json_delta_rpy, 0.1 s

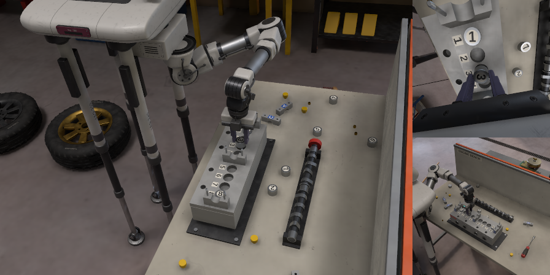R 524 -199 973, 0 0 -100, 100 1 0, 33. Base. Camera 891 -1220 1997, -32 66 -68, 93 34 -11

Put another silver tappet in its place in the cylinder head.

{"arm": {"position": {"x": 0.4, "y": -0.6, "z": -2.3}, "grip": 0.20}}
